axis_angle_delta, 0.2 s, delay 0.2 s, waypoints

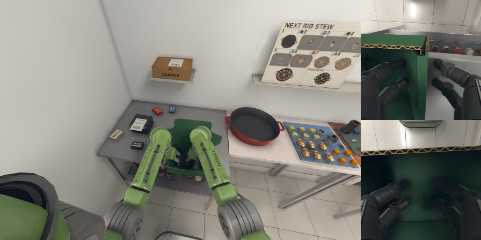R 490 -6 17, 1 0 -100, -2 100 0, 36, tips 18 -26 146, 18 26 146, -18 25 146, -18 -26 146. L 475 133 27, 11 -11 -99, -2 99 -11, 42, tips 18 27 147, 18 -31 146, -18 -27 147, -18 27 147. Base. Camera 107 15 752, 68 12 -72, 18 -98 0

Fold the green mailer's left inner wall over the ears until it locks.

right position: -0.4 -0.1 -1.5; rotation: -0.11 0.96 -0.27 0.6; gripper: 5.5; thumb: 0.0 -0.2 0.1; index: 0.0 1.6 0.4; middle: 0.0 0.1 0.1; ring: 0.0 -0.5 0.2
left position: 0.1 0.0 -0.2; rotation: 0.67 -0.73 0.12 0.4; gripper: 3.4; thumb: 0.0 -0.5 0.0; index: 0.0 0.5 0.0; middle: 0.0 0.0 0.0; ring: 0.0 -0.5 0.0
base: 0.0 0.0 0.0
